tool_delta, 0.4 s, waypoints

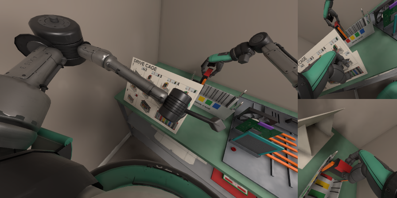R 329 345 472, -2 100 8, -76 -6 65, 20, tips 15 27 125, 24 62 126, 6 63 126, -10 43 56, -22 41 51. L 125 383 218, 0 100 0, -52 0 -85, 8, tips 15 -30 124, 15 -63 125, 6 -44 75, -10 -40 66, -21 -39 59. Base. Head 17 49. Camera 562, -1 77 64, 100 1 0

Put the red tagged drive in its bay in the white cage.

R502500519500500500485t503528490i497484494m499488494r500499500l501499501 L500501500500500500501t500500501i500500500m500500500l501500499 B500500500 E500499
